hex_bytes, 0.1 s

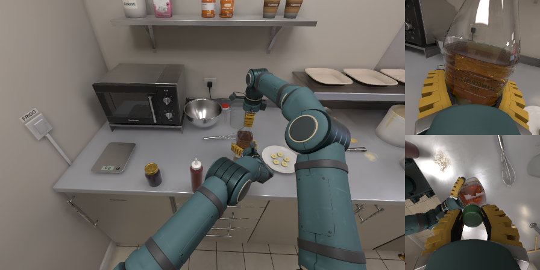R 207 442 612, 0 100 1, 23 -1 97, 32. L 205 591 614, -24 7 97, 97 1 24, 74. Camera 714, 0 65 76, 100 0 0

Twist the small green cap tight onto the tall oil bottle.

7FA7FE800801800966D3A80080180080080080060C
